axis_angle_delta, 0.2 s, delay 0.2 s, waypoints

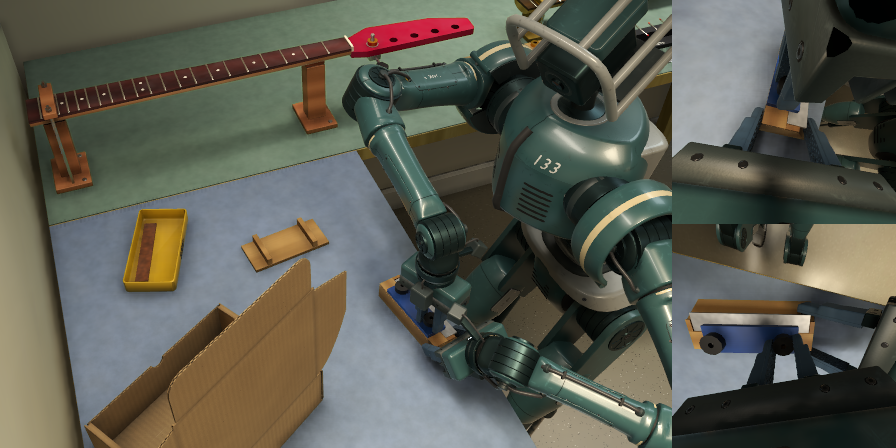R 345 131 57, 0 0 -100, -44 90 0, 24. L 329 160 26, 11 -74 -66, -98 -21 7, 55. Base. Camera 772 829 1116, -24 -66 -72, -94 35 -1

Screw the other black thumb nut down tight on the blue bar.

right position: 0.0 0.0 0.0; rotation: 0.00 0.00 -1.00 18.4; gripper: 1.8
left position: 0.0 0.0 -0.6; rotation: 0.95 -0.26 0.14 1.0; gripper: 4.5
base: 0.0 0.0 0.0
